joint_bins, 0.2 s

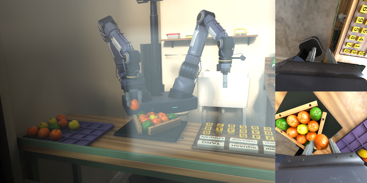R joints 4 19 8 107 -27 58 2, 424 -231 141, 0 -1 -100, 29 -96 0, 51. L joints -27 8 -32 111 -18 62 65, 375 281 183, 0 0 -100, 88 -47 0, 36. Torso joints 532. Base. Camera 1615 -421 443, -97 17 -20, 18 98 -5

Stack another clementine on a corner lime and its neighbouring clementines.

113 141 143 125 122 132 161 111 128 128 128 128 128 128 128 84 128 128 128 128
